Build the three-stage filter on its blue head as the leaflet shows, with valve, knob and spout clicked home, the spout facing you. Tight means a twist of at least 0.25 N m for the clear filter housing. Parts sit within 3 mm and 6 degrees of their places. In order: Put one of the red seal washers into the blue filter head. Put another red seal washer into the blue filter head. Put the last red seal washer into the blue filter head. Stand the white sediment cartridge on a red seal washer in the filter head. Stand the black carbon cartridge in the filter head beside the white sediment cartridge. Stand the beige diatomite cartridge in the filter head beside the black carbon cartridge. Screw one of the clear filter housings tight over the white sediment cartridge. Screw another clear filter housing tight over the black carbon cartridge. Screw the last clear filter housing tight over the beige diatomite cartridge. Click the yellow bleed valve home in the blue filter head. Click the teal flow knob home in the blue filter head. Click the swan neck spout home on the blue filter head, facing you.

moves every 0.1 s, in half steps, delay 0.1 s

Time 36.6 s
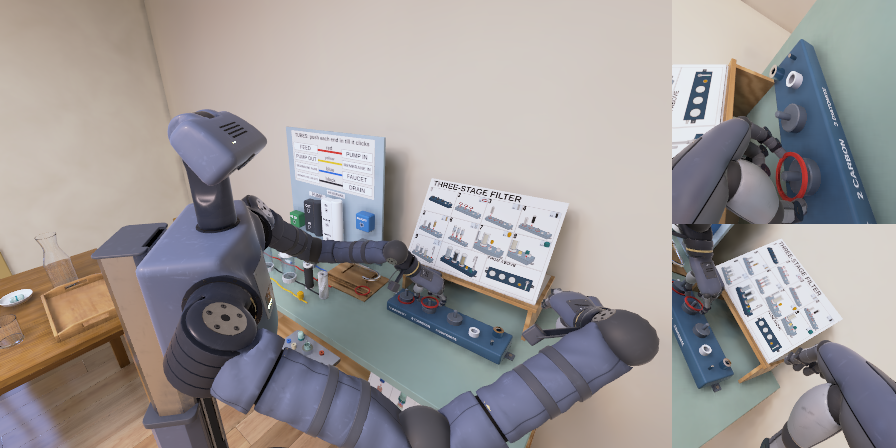C524 R607619382525591534511462592096t515488623i521606624m504606625r487607622l472604602e528620328 L569667469515593534408500540033t515487624i515421625m506456567r490459560l479460554e475638506

L499510498
L499510498
L500512500
L500514500
L500514500
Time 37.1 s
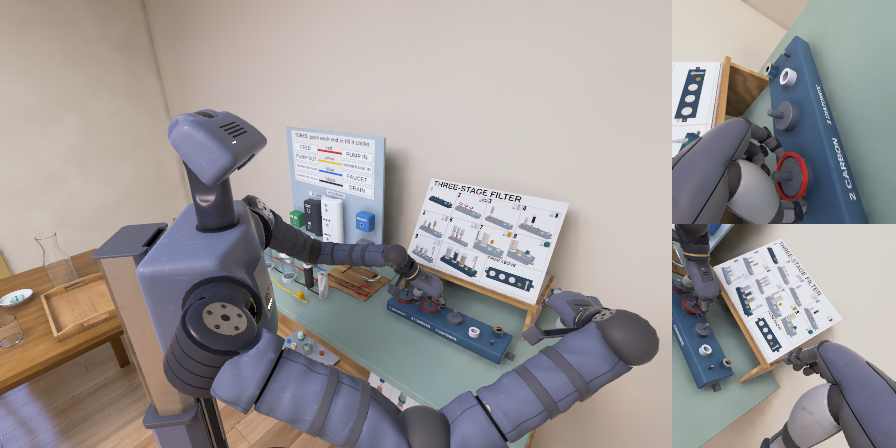C524 R607619382525591534511462592096t515488623i521606624m504606625r487607622l472604602e528620328 L569670469514593534408500540033t515487624i515421625m506456567r490459560l479460554e475639505

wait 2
L498502501
hold
Lt501495500i500504500r500499499
Lt500499500i500502500r500500499
Lt500501500i500499500r500501500
Lt500503500i500498500r500500501
Lt500504500i500497500
